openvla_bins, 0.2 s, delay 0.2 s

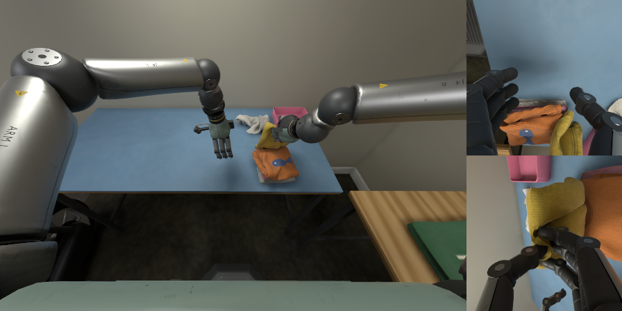R 182 -104 621, -7 -15 99, 6 99 15, 0, tips 0 -4 143, 23 3 144, 0 13 148, -23 1 144. L -32 -33 657, 16 65 74, 0 -75 66, 69, tips 0 44 145, 23 -43 146, 0 -43 147, -23 -42 147. Base. Head 0 49. Camera 600, 0 -66 -75

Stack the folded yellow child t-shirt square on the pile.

128 136 126 128 128 128 0 128 128 128 128 128 128 128 128 128 128 128 128 128 128 128 128 128 128 142 128 128 128 128 128 128 128 128 128 128 128 128 128 128 128 128 128
